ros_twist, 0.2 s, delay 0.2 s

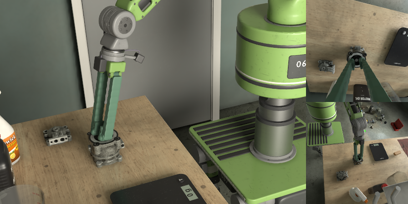R 325 -789 97, 9 -26 -96, 95 30 0, 19. Camera 1480 -1014 833, -83 28 -49, 35 94 -5

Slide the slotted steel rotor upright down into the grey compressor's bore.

twist: {linear: {x: 0.001, y: -0.001, z: 0.133}, angular: {x: 0.00, y: 0.00, z: 0.00}}
gripper: {position: 0.059}
